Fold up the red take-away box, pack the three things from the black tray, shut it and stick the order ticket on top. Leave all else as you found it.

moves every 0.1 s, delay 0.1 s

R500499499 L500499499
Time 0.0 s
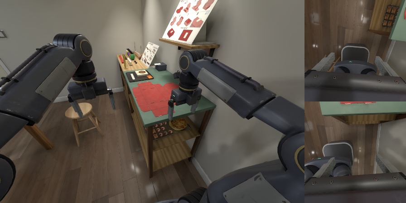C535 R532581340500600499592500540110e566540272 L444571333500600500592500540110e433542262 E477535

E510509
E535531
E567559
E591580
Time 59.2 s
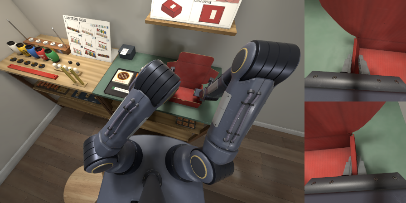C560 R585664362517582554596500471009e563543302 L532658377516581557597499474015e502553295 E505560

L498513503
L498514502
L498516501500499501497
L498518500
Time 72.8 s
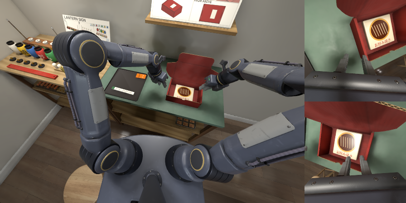C560 R576632350473593525596526509024e582534271 L513642364533594505571479433036e455542310 E505560

R518469495499467491500 L444506503504531509500
R518469496499468491500 L444507504504530509500
R520469498499467491500 L443509504504531509500
R521472502500468491500 L445510504505530509500
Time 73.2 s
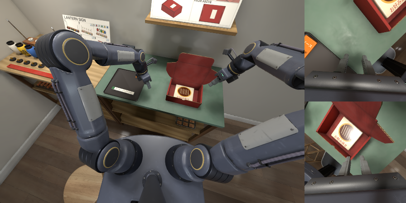C560 R584619349476596512584514553024e583534269 L489645365521598498536490407036e444543311 E505560

R521478511500467491500 L445513504505531509500
R520485519499467491500 L446514504504531509500
R517494527499467491500 L445515505504531509500
R514502531500470491500 L446515505504529509500
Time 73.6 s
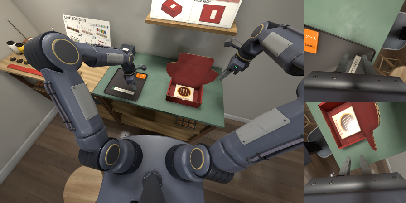C560 R594611355486599502551506586024e584536277 L466650367507600497492498400036e436545311 E505560

R512506532500480494500 L447514505503519506500
R510506530500491497500 L450512504502509503500
R506504519501497499500 L467508503
hold
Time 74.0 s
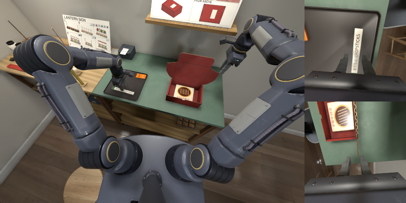C560 R598613368493600498528504596024e585544291 L445656369500600500469500405036e428547311 E505560

L500499499
R500499498500501500500
L500499499
hold
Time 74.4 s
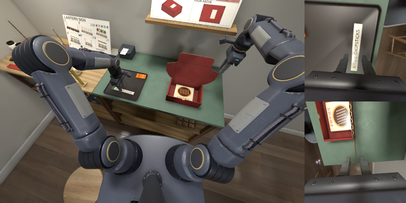C560 R599613368493600499528503596024e585545293 L444656370500600500469500405036e427547311 E505560

hold
hold
R499499499
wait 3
R499500499 L500509498
L500518498
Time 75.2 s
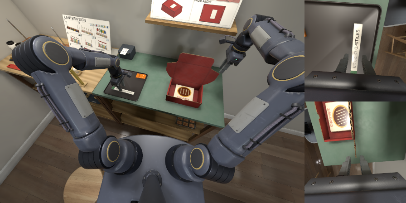C560 R598613368493600499528503596024e585545293 L444657370500600500469500405036e427547311 E505560

R499499499 L499520498
L500516499500500500485
L500510499
L500506499
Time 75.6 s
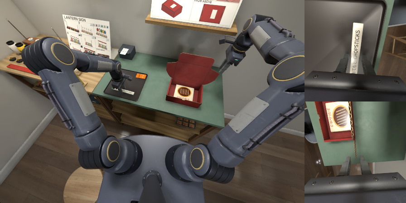C560 R598613368493600499528503596024e585545293 L444664369500600500469500405036e427550315 E505560

hold
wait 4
L500499499
L500492499
L500482499
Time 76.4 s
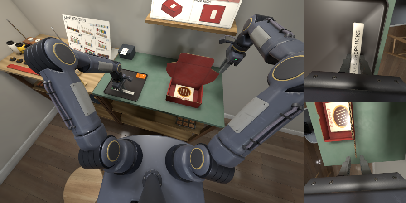C560 R598613368493600499528503596024e585545293 L444665369500600500469500405023e427551316 E505560

L500470499
L500465499
L500475499
hold
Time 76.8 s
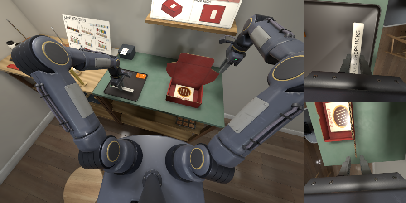C560 R598613368493600499528503596024e585545293 L444655369500600500469500405023e427546310 E505560

hold
hold
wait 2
L499499499
L498500499
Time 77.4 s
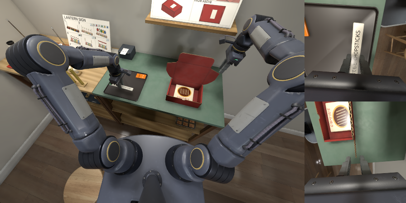C560 R598613368493600499528503596024e585545293 L444652369500600500469500405023e427546309 E505560

hold
hold
hold
L521488499
L542478499
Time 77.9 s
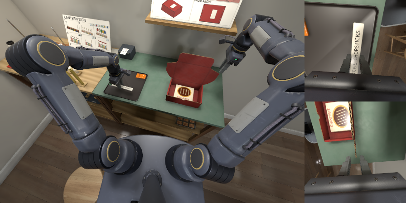C560 R598613368493600499528503596024e585545293 L444653369500600500469500405023e426546309 E505560

L555477497500499500500
L553485494
L556491491
L556496489e529499505
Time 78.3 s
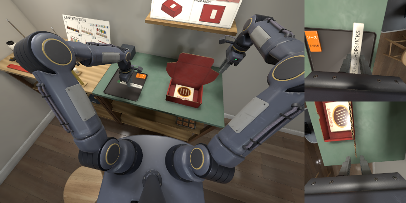C560 R598613368493600499528503596024e585545293 L464645368500600500470500405023e434543309 E505560

L556498488
L555499488
L556500488500499499500
L554500489
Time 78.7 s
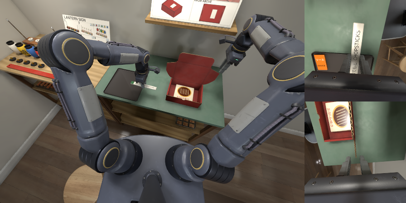C560 R598613368493600499528503596024e585545293 L488644364499600500470500405023e447543311 E505560

L556499489
L555499488
L555499488
L554499488
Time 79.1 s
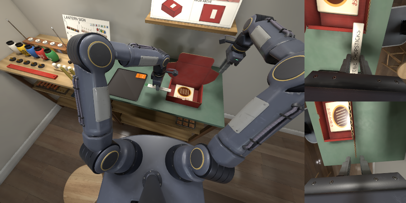C560 R598613368493600499528503596024e585545293 L511644359500600500471500404023e460546314 E505560

L555499488
L556500488
L555501487500499500500
L552505487
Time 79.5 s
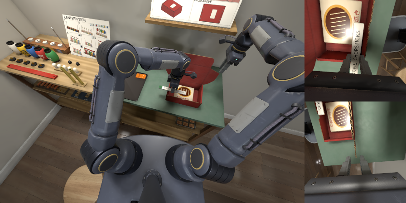C560 R598613368493600499528503596024e584545293 L535644355500600500471500404023e476551315 E505560

L537521490
L522536493
L509535497
L502523499
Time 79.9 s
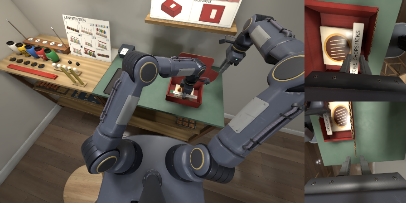C560 R598613368493600499528503596024e584545293 L552652350499600500472500404023e490560315 E505560

L499513499
L498507499500500499509
hold
hold
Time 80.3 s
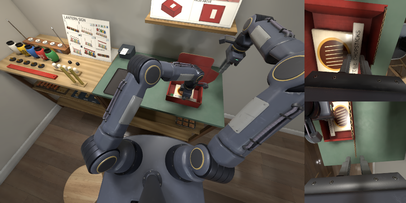C560 R598613368493600499528503596024e584545293 L553660350500600500472500404023e492564317 E505560

L499500500
hold
hold
L499496499
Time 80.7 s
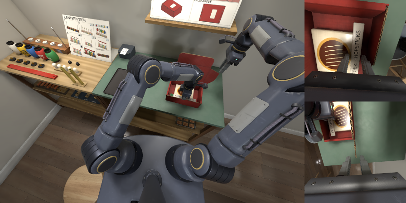C560 R598613368493600499528503596024e584545293 L553660350500600500472500404032e492564317 E505560

L499485499
L497472500
L488461504
L477459509500500500526
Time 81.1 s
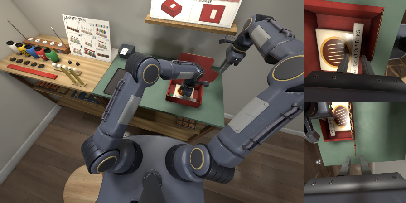C560 R598613368493600499528503596024e584545293 L552654350500600500472500404032e490561316 E505560

L463471517
L452486524
L447496528500499501500
L448500527500498501500
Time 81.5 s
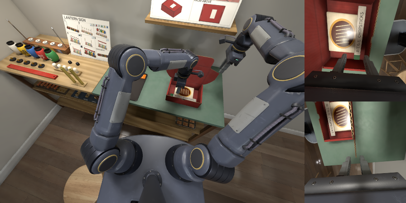C560 R598613368493600499528503596024e584545293 L538642358500600500472500404053e478554316 E505560

L448501527500497500500
L448501527500497500500
L447503528
L448506529500498500500
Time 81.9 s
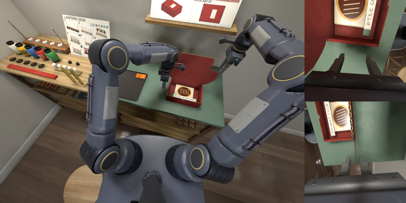C560 R598613368493600499528503596024e585545293 L517643369500600500475500403058e465552319 E505560

L451510529501497500500
L451513530501497500500
L453516530500498500500
L454519531500498500500
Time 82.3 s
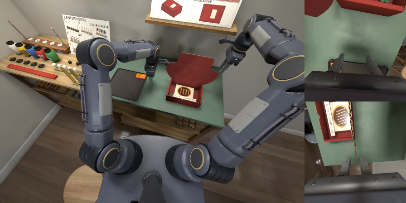C560 R598613368493600499528503596024e585545292 L496647382500600500479500402058e455555323 E505560

L455520530
L458518528
L473511518
L490504506
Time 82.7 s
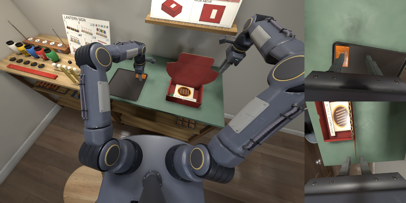C560 R598613368493600499528503596024e585545292 L477655395500600500480500402058e447563330 E505560

hold
hold
hold
hold
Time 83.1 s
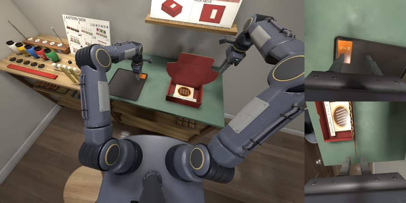C560 R598613368493600499528503596024e585545292 L474656397500600500480500402058e446565331 E505560

L499508499
L499517498
L499519498
L500513499
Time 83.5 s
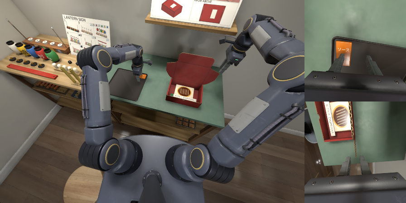C560 R598613368493600499528503596024e585545292 L474661397500600500480500402058e447566332 E505560

L500507499
L499503498
L497501493
L495501486
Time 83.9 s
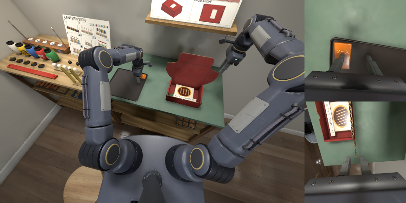C560 R598613368493600499528503596024e585545292 L474664397500600501480501402058e447568333 E505560

L495501484
L496501486
L497497490
L498493496
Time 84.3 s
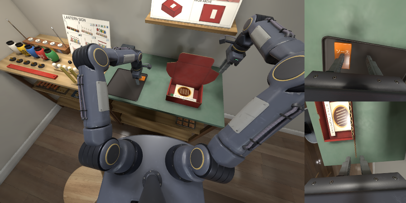C560 R598613368493600499528503596024e585545293 L473664391500600501480501402058e445564330 E505560

L501489507
L503489517
L505492521
L504495521
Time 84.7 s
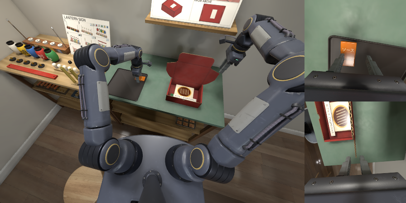C560 R598613368493600499528503596024e585545292 L473660396500600500480500402058e445564331 E505560

L503498513
hold
hold
hold
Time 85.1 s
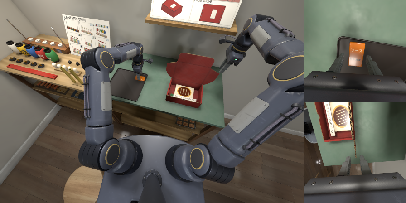C560 R598613368493600499528503596024e585545292 L475659400500600500480500402058e448569333 E505560

L499509497500501501500
L498518496500502501500
L498516496
L499508498
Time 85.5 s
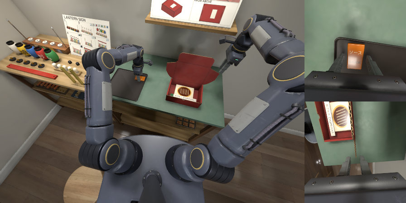C560 R598613368493600499528503596024e585545292 L474664399499600500478499402058e448570334 E505560

hold
hold
L499499499500500500497
hold
hold
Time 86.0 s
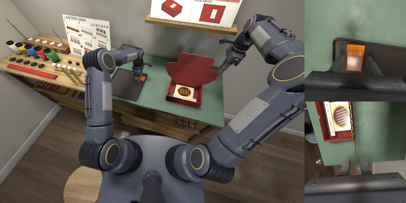C560 R598613368493600499528503596024e585545292 L474665399499600500478500402058e448571334 E505560

L500499499500500499497
hold
L499499499501500500497
hold
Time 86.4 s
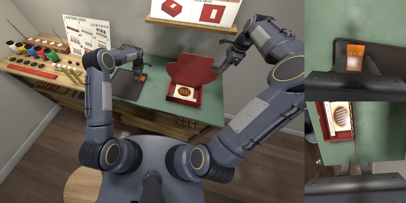C560 R598613368493600499528503596024e585545292 L474665399500600500478500402052e448571334 E505560

L500499499500500500497
hold
L499500499500500500497
L499499499
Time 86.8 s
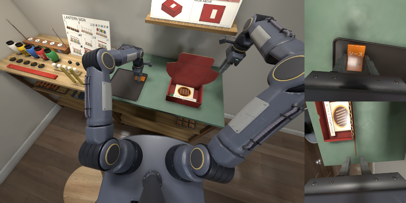C560 R598613368493600499528503596024e585545292 L474665399500600500478500402046e448571334 E505560

L499499499500500500497
hold
L500500499500500500497
L500498499
L500491499
L499482499500500500497
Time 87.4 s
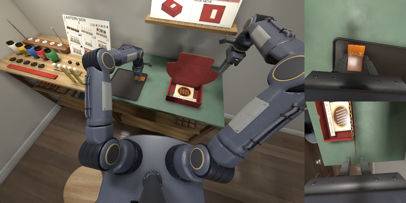C560 R598613368493600499528503596024e585545292 L474665399500600500478500402043e448570334 E505560

L499470499
L500465499
L500474500
hold
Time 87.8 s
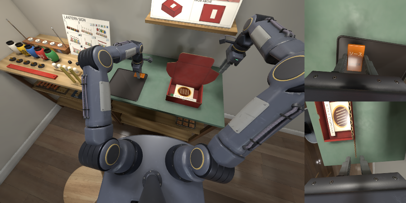C560 R598613368493600499528503596024e585545292 L474654399500600500479500402043e447566331 E505560

L499499499
hold
L501498497500498500500
L513490487500486500500
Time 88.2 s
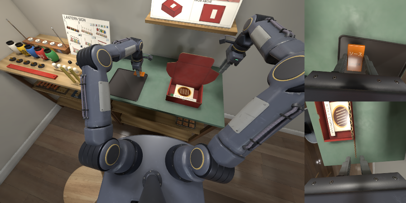C560 R598613368493600499528503596024e585545292 L474652399500600500478500402043e447565331 E505560

L525483477500474500500
L534480472501467500500
L536484473500466500500e525480484
L539489476500466500500
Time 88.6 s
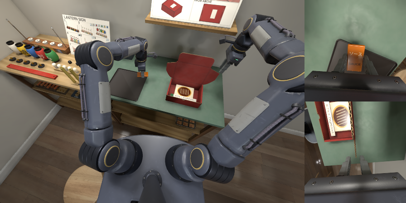C560 R598613368493600499528503596024e585545292 L484647392500600500510500401043e452558326 E505560

L542493477500465500500
L543497478499466499500
L543499480499466499500
L542500481500466500500
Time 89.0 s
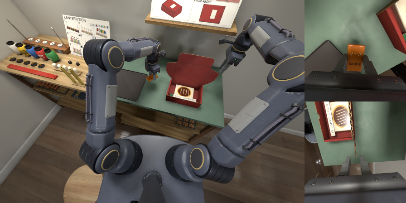C560 R598613368493600499528503596024e585545292 L501644382500600500557500418043e464553321 E505560

L543499480500466500500
L544499480500466500500
L543499480500468500500
L543499479500479499500
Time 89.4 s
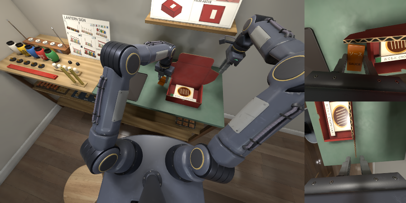C560 R598613368493600499528503596024e584545293 L519644375499600500589500454043e477553316 E505560

L542499480
L543500481
L544500483
L544502488
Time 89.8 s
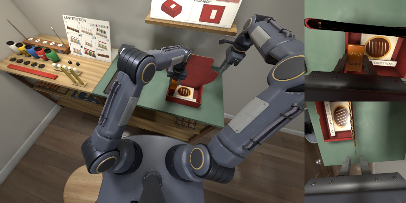C560 R598613368493600499528503596024e584545293 L538644366500600500596500472043e489556312 E505560

L542507493
L529522497
L515534500
L504532501
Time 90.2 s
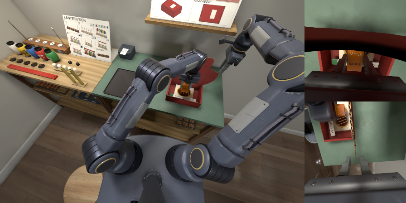C560 R598613368493600499528503596024e584545293 L555648363500600500596500471043e500566312 E505560

L500523500
L499512499
L499507499500500500511
hold
